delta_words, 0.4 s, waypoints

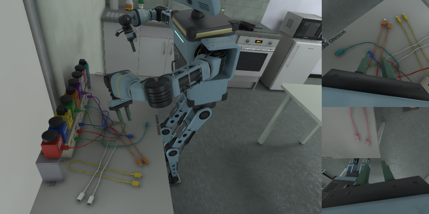R -124 592 1410, 37 91 -21, -13 27 95, 34. L -90 686 737, 35 86 -38, -74 0 -68, 34. Base. Camera 798, 8 62 78, 99 -13 0

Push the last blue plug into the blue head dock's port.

R left 1 L right 25 down 20 tipaway 1 ccw 27 tipleft 1 B500500500
